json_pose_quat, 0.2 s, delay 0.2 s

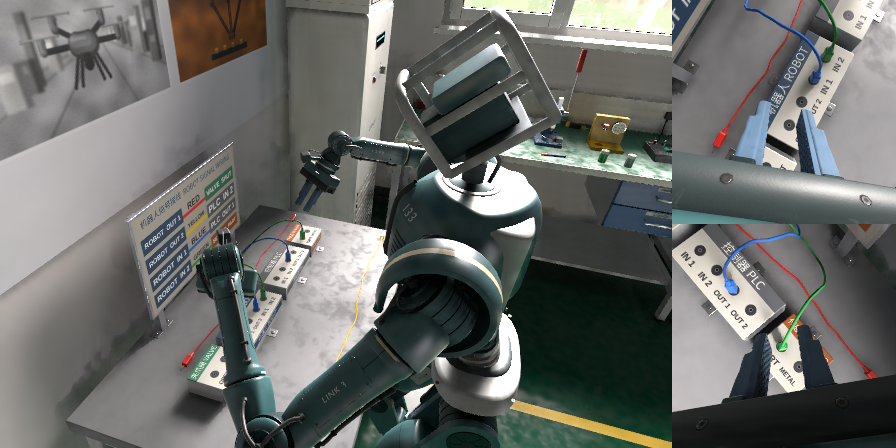R 459 -312 969, 38 38 -84, 86 -48 17, 26. L 469 102 971, 26 -48 -84, -95 -31 -11, 26. Base. Camera 74 714 1624, 22 -81 -55, -95 -29 5
{"right": {"position": [0.459, -0.312, 0.969], "rotation": [0.064, -0.814, -0.507, -0.274], "gripper": 0.026}, "left": {"position": [0.469, 0.102, 0.971], "rotation": [0.121, 0.766, -0.576, 0.258], "gripper": 0.026}, "base": [0.000, 0.000, 0.000]}

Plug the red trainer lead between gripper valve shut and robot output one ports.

{"right": {"position": [0.484, -0.345, 0.968], "rotation": [-0.011, -0.803, -0.575, -0.153]}, "left": {"position": [0.493, 0.114, 0.969], "rotation": [0.033, 0.764, -0.629, 0.140]}}
